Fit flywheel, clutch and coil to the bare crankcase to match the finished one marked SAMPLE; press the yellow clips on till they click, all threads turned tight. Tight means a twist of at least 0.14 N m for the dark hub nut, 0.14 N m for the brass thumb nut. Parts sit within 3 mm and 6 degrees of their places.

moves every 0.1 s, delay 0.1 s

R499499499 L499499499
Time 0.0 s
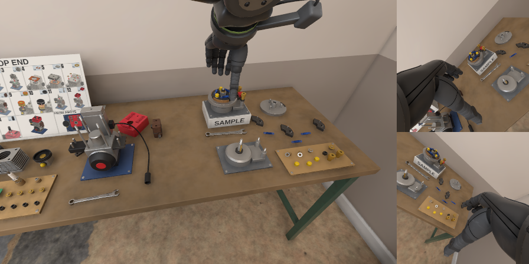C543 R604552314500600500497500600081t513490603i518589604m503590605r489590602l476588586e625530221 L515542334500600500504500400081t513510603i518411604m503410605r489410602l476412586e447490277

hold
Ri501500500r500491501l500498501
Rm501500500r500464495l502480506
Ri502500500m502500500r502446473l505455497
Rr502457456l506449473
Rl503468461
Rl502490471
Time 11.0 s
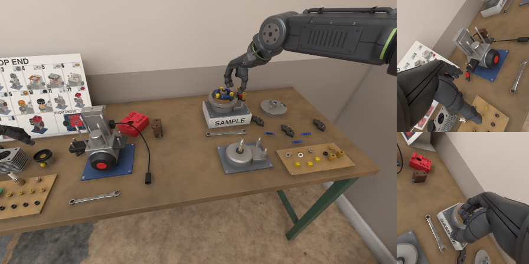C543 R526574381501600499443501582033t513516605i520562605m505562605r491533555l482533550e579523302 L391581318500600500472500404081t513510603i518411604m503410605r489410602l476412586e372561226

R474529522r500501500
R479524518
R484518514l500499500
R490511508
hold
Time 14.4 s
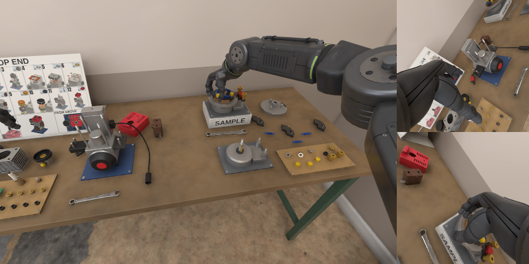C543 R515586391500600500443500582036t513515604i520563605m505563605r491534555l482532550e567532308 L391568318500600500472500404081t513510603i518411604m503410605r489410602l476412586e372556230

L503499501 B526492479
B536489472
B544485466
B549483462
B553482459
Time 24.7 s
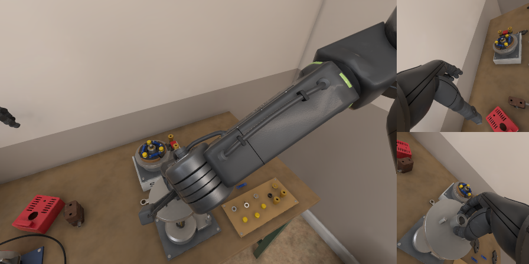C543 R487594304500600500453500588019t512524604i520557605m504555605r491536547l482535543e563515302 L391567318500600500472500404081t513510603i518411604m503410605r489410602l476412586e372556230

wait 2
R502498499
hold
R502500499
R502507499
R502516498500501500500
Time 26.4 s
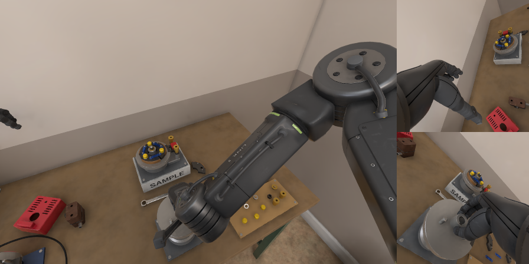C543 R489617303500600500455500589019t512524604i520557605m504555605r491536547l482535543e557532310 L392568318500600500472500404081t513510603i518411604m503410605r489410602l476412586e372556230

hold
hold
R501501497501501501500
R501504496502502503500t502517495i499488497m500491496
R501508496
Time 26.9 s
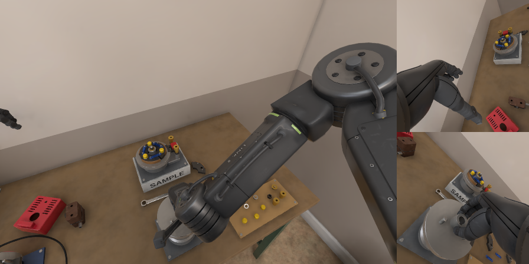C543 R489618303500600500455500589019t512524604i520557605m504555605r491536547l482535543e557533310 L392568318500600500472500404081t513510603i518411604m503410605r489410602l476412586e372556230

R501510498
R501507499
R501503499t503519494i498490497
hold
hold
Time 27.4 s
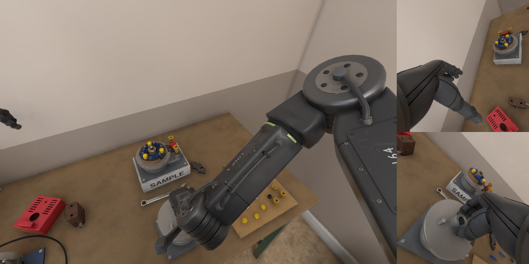C543 R488621303498600502456497590019t512523604i520556606m504554605r491536547l482535543e556537311 L392568318500600500472500404081t513510603i518411604m503410605r489410602l476412586e372556230

hold
R501499499
R501502499
R501504499
R501505499
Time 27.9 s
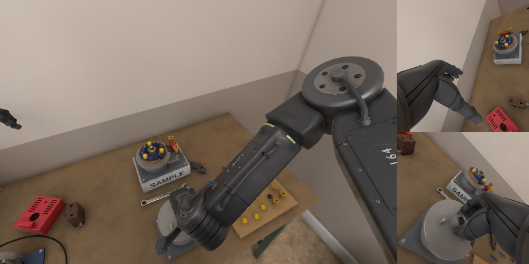C543 R488622303498600502456497590019t512523604i520556606m504554605r491536547l482535543e556537311 L392568318500600500472500404081t513510603i518411604m503410605r489410602l476412586e372556230

R501505499
R501505499
R501506499e496505500
R501506499e496505500
R501506499e496505500
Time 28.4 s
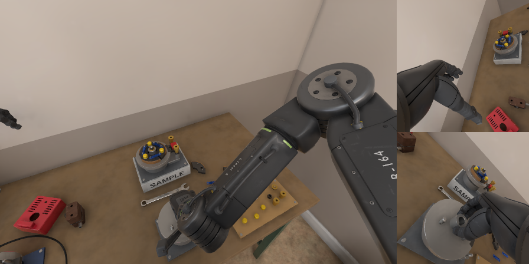C543 R488625303498600502456497590019t513523604i520556606m504554605r491536547l482535543e555540311 L392568318500600500472500404081t513510603i518411604m503410605r489410602l476412586e372556230

R501505499e496504500
R501505499
R501505499
R501506499
R501506499
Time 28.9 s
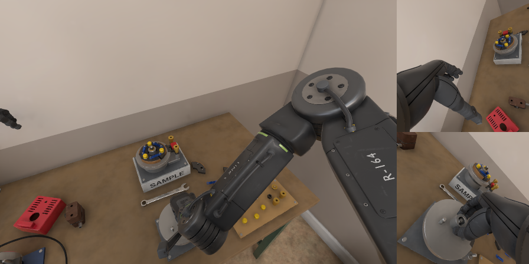C543 R488628303498600502456497590019t513523604i520556606m504554605r491536547l482535543e554542312 L392568318500600500472500404081t513510603i518411604m503410605r489410602l476412586e372556230

R501505499
R501504499
hold
R501502499
R501502499
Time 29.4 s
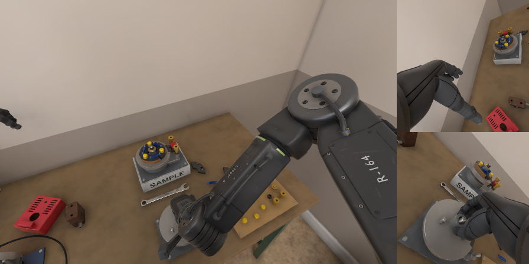C543 R488631303498600502456497590019t513523604i520556606m504554605r491536547l482535543e554544312 L392568318500600500472500404081t513510603i518411604m503410605r489410602l476412586e372556230

R501502498
hold
hold
R501500499t501514496i499492498m500494498
Rt500505499i500497499m500498499
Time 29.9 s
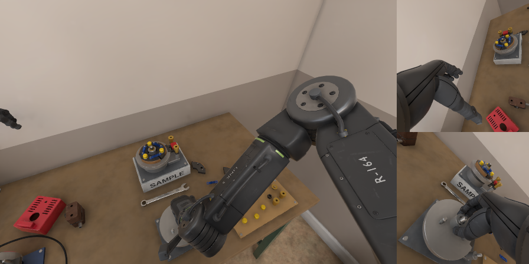C543 R488632303498600502456497590019t513523604i520556606m504554605r491536547l482535543e554545312 L392568318500600500472500404081t513510603i518411604m503410605r489410602l476412586e372556230

Rt500499500i500501500m500501500
Rt500499500i500501500m500501500
R501500499t500498500i500501500m500501500
Rt500498500i500502500m500502500
Rt500494500i500505500m500506500r500499501l500500501
Rt500493500i500507500m500509500r500500503l501498502
Ri500505500m501506500r500498505l500499503
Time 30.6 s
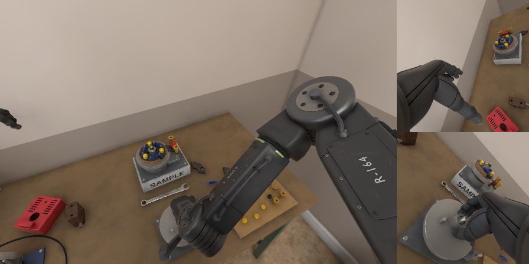C543 R488632303498600502456497590030t512518605i520561606m504560605r491536548l481535543e554546312 L392568318500600500472500404081t513510603i518411604m503410605r489410602l476412586e372556230

Rm501504500r500499503
Rm501501500r501498503l500500505
Ri500501499r501499503 L501499499
R501499499i500502499
R501494499r500500502
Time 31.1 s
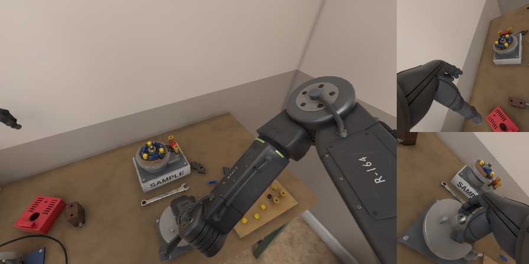C543 R488632303498600502456497590037t512514605i520563605m505564605r492533554l482533549e554546312 L392568318500600500472500404081t513510603i518411604m503410605r489410602l476412586e372556230

R501488499
R501480499e503481498
R501474499i500500501e505476497
R501470499e504475495
R501472499i500499500e505476495
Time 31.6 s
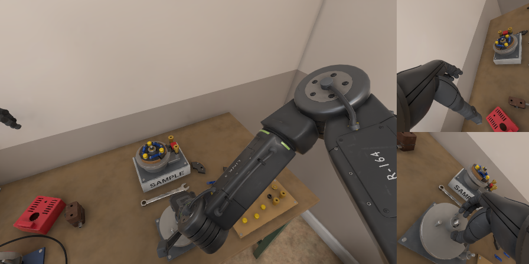C543 R488624303497600502456497590039t512514605i520566606m505565605r492533555l482533550e555538311 L392567318500600500472500404081t513510603i518411604m503410605r489410602l476412586e372556230

R501480499e503484496
hold
hold
hold
hold
Ri499501501m500499500
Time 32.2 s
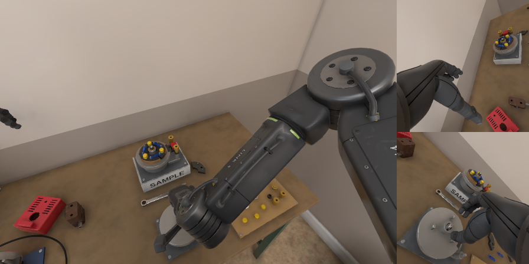C543 R488619303498600502456497590038t512514605i520565605m505565605r492533555l482533550e556534310 L392567318500600500472500404081t513510603i518411604m503410605r489410602l476412586e372556230

Rt500494501i498507502m499492497
Rt500486501i496516501m499479483
Rt500480499i495519498m500474467
Rt501482498i495516497m500483467
Rm501493478
Rm501499490
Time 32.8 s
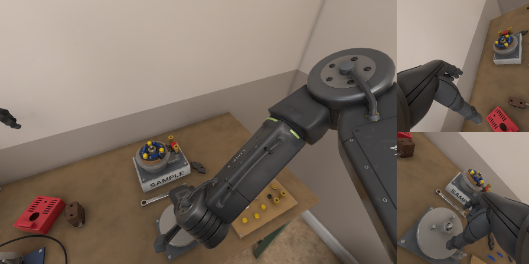C543 R488619303498600502456497590057t513493604i514587604m505537570r492533555l482533550e556534310 L392567318500600500472500404081t513510603i518411604m503410605r489410602l476412586e372556230

Rm500499495
Rt500499500m500500497
R505498501500499500500t500505501i500495501m500500498
R511496504500497500500t500509500i500490499
R521497508500493500500t500512496i500489495
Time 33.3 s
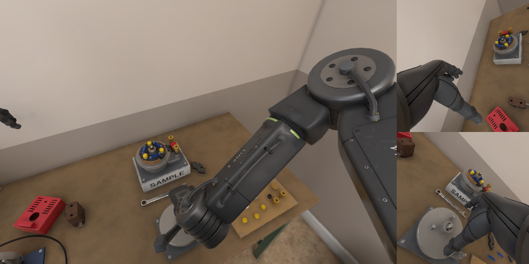C543 R489618303498600502456497590057t513491604i513585605m505537563r492533555l482533550e558534310 L392568318501600500472500404081t513510603i518411604m503410605r489410602l476412586e372556230

R531501512500489500500t500510494i500488488
R541507516500485500500i500489488
R548511520501482500500t498500494i500490492e576514482
R554514522501479501500t502495492i501490497e587524472
R559515523501478501500i500495499e587527462
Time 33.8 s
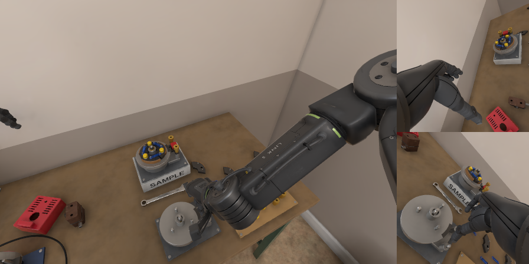C543 R503620310497600502440497580031t514508605i513566592m505537563r492533555l482533550e584536304 L392567318501600500472500404081t513510603i518411604m503410605r489410602l476412586e372556230

R562516525501477501500t499500489i501495500e577520456
R562517525501476500500t500507493i500498500e557509459
R555515523501479500500t501511495e536498469
R544511518501483501500t501509498e519491480
R534508514501487501500t500501499i501496499m500500499e510491488
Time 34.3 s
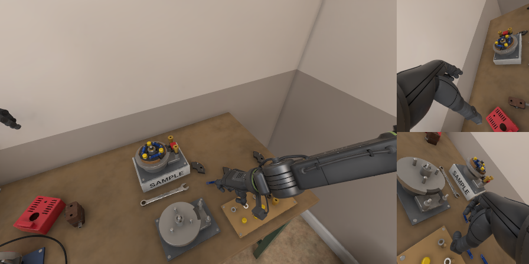C543 R525627319497600501419497558023t513513591i514560591m505537563r492533555l482533550e605541291 L391567318500600500472500404081t513510603i518411604m503410605r489410602l476412586e371556230

R528507512501489500500t500497500i500499500m500499500e508497491
R527507512501490500500t500502500e508503492
R527507512501490500500i499502501e511510490
R528507513501489500500e518524484
R528507512501488501500t500501500i500501500m500501500e522537478
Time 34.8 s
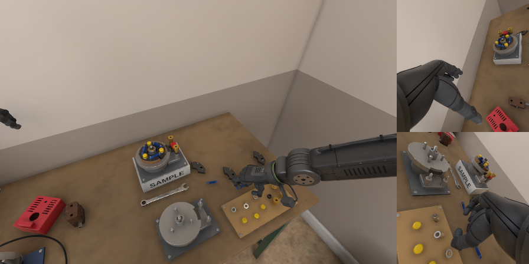C543 R539631325496600501409496542017t514518591i514559592m505536563r492533555l482533550e612542285 L391568318500600500472500404081t513510603i518411604m503410605r489410602l476412586e371556230

R529507511500487501500t500501500e521540478
R536509513500486501500
R544510517501483501500
R546512518501482501500
R543512518501483501500
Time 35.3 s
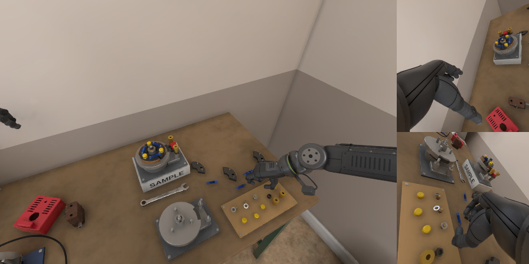C543 R552634331495600500403495526017t514519591i514560591m505537563r492533555l482533550e618554278 L391567318500600500472500404081t513510603i518411604m503410605r489410602l476412586e371556230

R535511515501486501500
R527511511501489500500
R517508506501493500500
R509505503
hold
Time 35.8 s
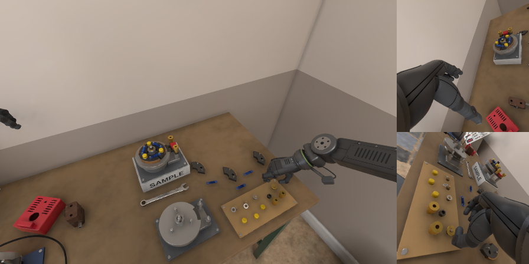C543 R566639337493600500400493506017t514519591i514560591m505537563r492533555l482533550e616561279 L391567318500600500472500404081t513510603i518411604m503410605r489410602l476412586e371556230

hold
hold
R500499499
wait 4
R501504499
R501510498
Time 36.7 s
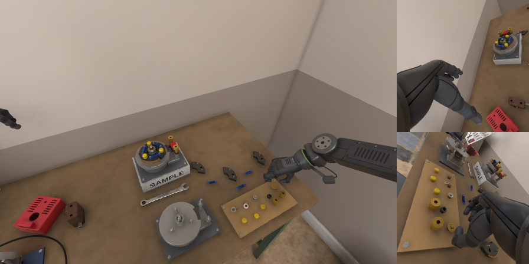C543 R567640338494600500400494505017t514519591i514560591m505537563r492533555l482533550e616561279 L391567318500600500472500404081t513510603i518411604m503410605r489410602l476412586e371556230

R502515498e496505505
R502517498
R501515499
R501512499
hold
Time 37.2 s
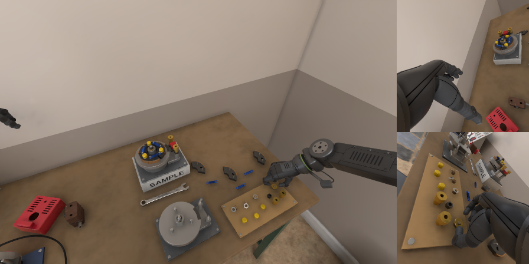C543 R567645337493600500400493505017t514519591i514560591m505537563r492533555l482533550e615563280 L391567318500600500472500404081t513510603i518411604m503410605r489410602l476412586e371556230

hold
R500500499
hold
hold
Rt501505500i501495500
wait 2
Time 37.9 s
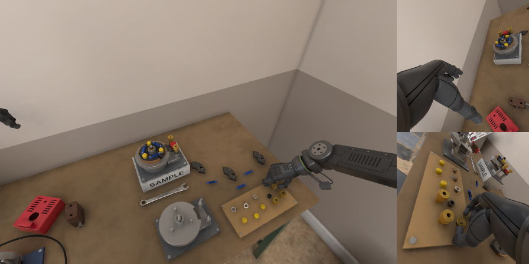C543 R567647337494600500400494505013t514521591i514558591m505537563r492533555l482533550e614564281 L391567318500600500472500404081t513510603i518411604m503410605r489410602l476412586e371556230

Ri500495500
Rt500501500i500495500
Rt499497500i500495500
Rt500496500i501495500
Rt500501499i500499499
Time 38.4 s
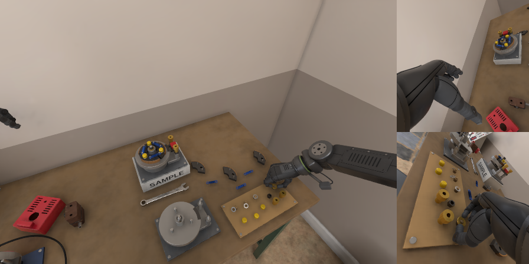C543 R567647337494600500400494505009t514522591i515550592m505537563r492533555l482533550e615564281 L391567318500600500472500404081t513510603i518411604m503410605r489410602l476412586e371556230

Rt501505498i501498498m500500497r500501498l501500498
Ri500498498r500500497
Rt500504499i500497499
Ri501496498m500500497r500500498l500500498
Rr500500498
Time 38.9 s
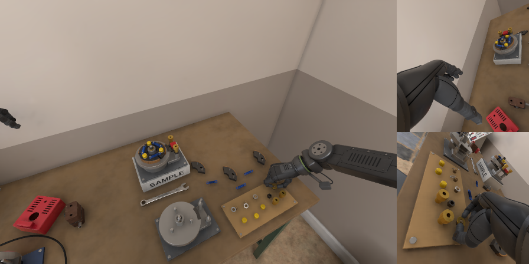C543 R567647337494600500400494505007t515525590i515551592m505537559r492534552l482533547e614564281 L391567318500600500472500404081t513510603i518411604m503410605r489410602l476412586e371556230

Rm500500497l500500498
hold
Ri500496498m500500498r500501499l500501499
hold
hold
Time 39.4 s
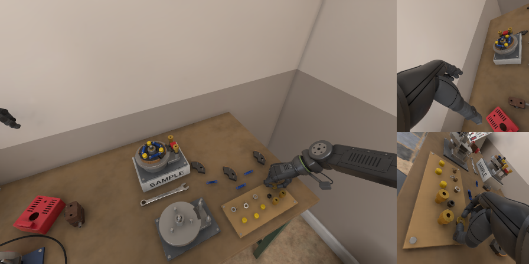C543 R567647337494600500400494505007t515525590i515551592m505537556r492534550l482534545e615564281 L391567318500600500472500404081t513510603i518411604m503410605r489410602l476412586e371556230

R500494499r499501499l500500499
R499488499
R494480497
R488475494
R476475489500500499500
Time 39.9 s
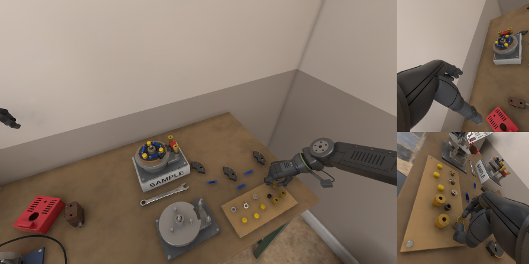C543 R566643337494600501400494505007t515525590i515551591m505537555r491535549l482534544e615562280 L391567318500600500472500404081t513510603i518411604m503410605r489410602l476412586e371556230

R464478484e501485501
R452483478e497486506
R443485475499500499500e492484513
R439487473e488484518
R437487472
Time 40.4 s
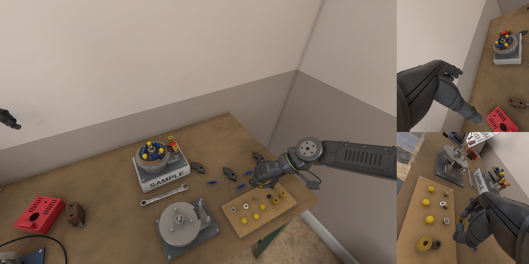C543 R549635330496600500400496505007t515525590i515551591m505537555r491535549l482534544e616557280 L391568318500600500472500404081t513510603i518411604m503410605r489410602l476412586e371556230

R437486471500500499500
R437486471e477490526
R437486471e472493528
R437487471499500500500e468498529
R437487471e462497531
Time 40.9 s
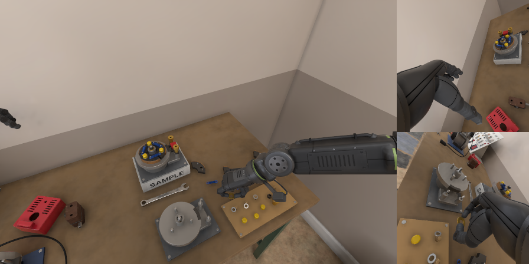C543 R522630318498600500400498505007t515525590i515551591m505537555r491535549l482534544e607550291 L391567318500600500472500404081t513510603i518411604m503410605r489410602l476412586e371556230

R437487472500500500500e457499531
R440487473500500500500
R444488475500500499500
R452491478
R460494481
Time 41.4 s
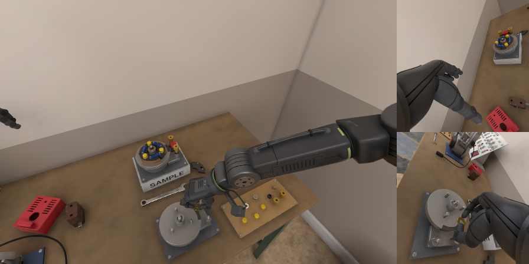C543 R497624307500600500400500505007t515525590i515551591m505537555r491535549l482534544e590549303 L391567318500600500472500404081t513510603i518411604m503410605r489410602l476412586e372556230

R472501486
R483508491t499502499i501495498
R492508495
hold
R500501499
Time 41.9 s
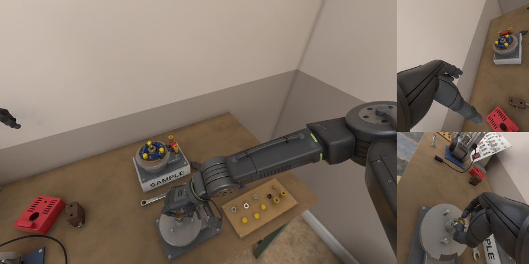C543 R487626303500600500400500505007t515525590i515551592m505537555r491535549l482534544e580554308 L391567318500600500472500404081t513510603i518411604m503410605r489410602l476412586e372556230

hold
hold
hold
hold
R502500499
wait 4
R500500499
R500501499
R500503499
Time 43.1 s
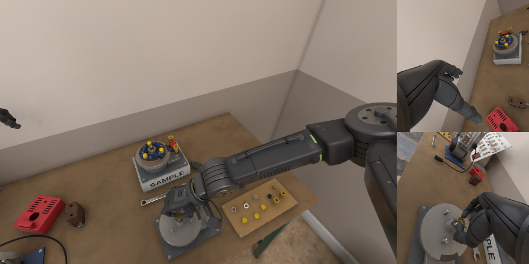C543 R487626303500600500400500505007t514525590i515551592m505537555r491535549l482534544e580555308 L391567318500600500472500404081t513510603i518411604m503410605r489410602l476412586e372556230

R501505499
R501506499
R501506499
R501506499
R501505499
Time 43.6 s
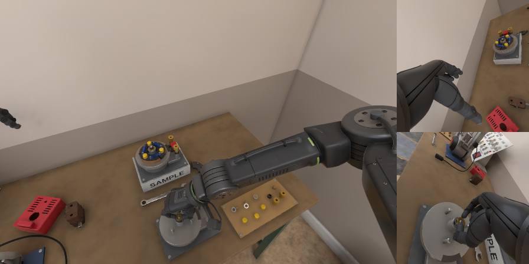C543 R487629303500600500400500505007t514525590i515551592m505537555r491535549l482534544e579556308 L391567318500600500472500404081t513510603i518411604m503410605r489410602l476412586e372556230

R501504499
R501503499
hold
R501501499
hold
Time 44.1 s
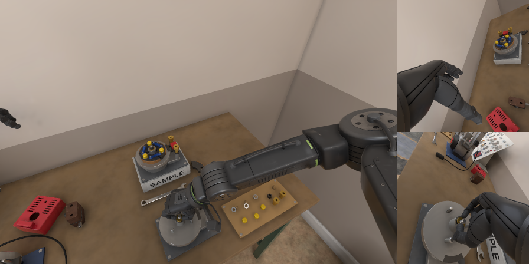C543 R487630303500600500400500505007t514525590i515551592m505537555r491535549l482534544e579558308 L391567318500600500472500404081t513510603i518411604m503410605r489410602l476412586e372556230

hold
Rt499501500i500498499
Rt500501500i500500501
Rt500499500i500501500
Rt500498500i500502500
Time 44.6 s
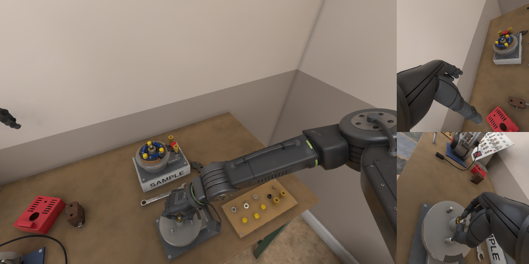C543 R487630303500600500400500505007t514524591i515551592m505537555r491535549l482534544e579558308 L391567318500600500472500404081t513510603i518411604m503410605r489410602l476412586e372556230

Rt500497501i500503500
Rt499494500i499507500m500500502r500500502l500500501
Rt500497500m500500504r500498503
Rt500498499m500500505l501498503
Rm500500504r500499503l501498503
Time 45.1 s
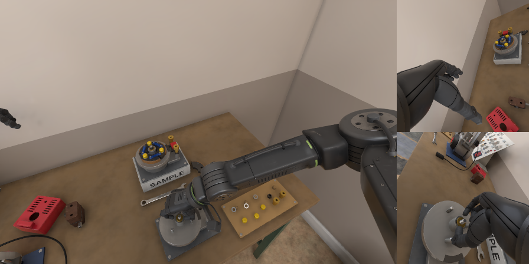C543 R487630303500600500400500505015t514519591i514558592m505537558r491534551l482534545e579558308 L391567318500600500472500404081t513510603i518411604m503410605r489410602l476412586e372556230

Rm500500503
R501497499
R501493499r500500502l500500501
R501488499m500500501l500500501
R501482499l500500501
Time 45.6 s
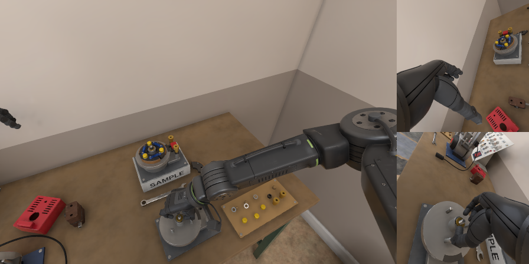C543 R487629303500600500400500505016t514519590i514559592m505537562r491533554l482532548e579557308 L391567318500600500472500404081t513510603i518411604m503410605r489410602l476412586e372556230

R500478499
R500477499l500501501e499481500
R501481499
hold
hold
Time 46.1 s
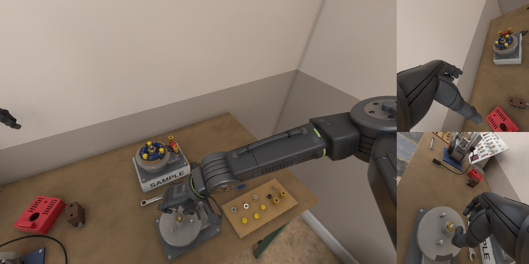C543 R487621303500600500400500505016t514519590i514559592m505537563r491533555l482533550e580551308 L391568318500600500472500404081t513510603i518411604m503410605r489410602l476412586e372556230

hold
hold
R508497502500499500500t500502501i500498500
R517496504500497500500t500502500i500497499m500500499
R529499508500494500500i500498500m499500500
R538505512500492500500t500501499i500498499m500500499
